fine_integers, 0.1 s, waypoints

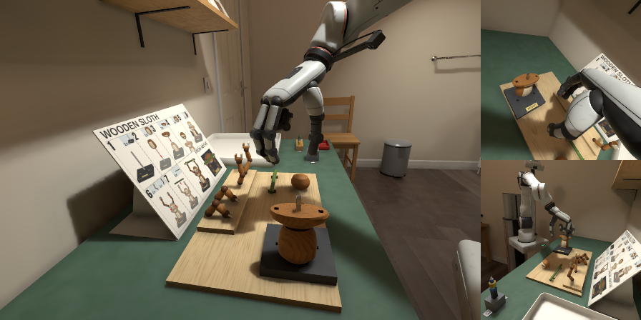R 508 1 189, -7 6 -100, 59 81 1, 80, tips 21 16 176, 34 117 178, 9 118 178, -14 57 94, -31 56 84. Camera 315 462 360, 55 -75 -35, -82 -57 -6
50778,117,18921,-9485,-29036,-514,8030,2098,1576,17624,3350,11715,17782,936,11758,17785,-1365,5677,9384,-3056,5564,8431

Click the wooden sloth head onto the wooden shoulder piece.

53187,-8516,15272,-17424,-24665,-1760,8008,2105,1648,17625,3349,11646,17783,938,11673,17787,-1368,5684,9403,-3010,5568,8313
